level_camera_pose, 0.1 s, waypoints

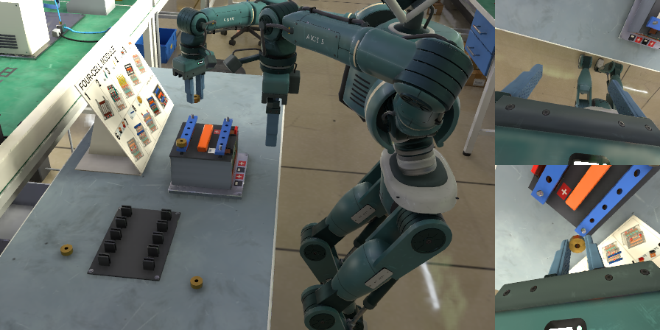R -119 626 1236, 1 100 0, -66 1 -75, 25. L 69 494 865, 0 100 0, 7 0 100, 110. Base. Camera 824, 2 57 82, 100 -4 0
R470657559501600500434501425025 L517624466500600500507500600110 B500500500

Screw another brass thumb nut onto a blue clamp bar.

R468662557500600500441500419000
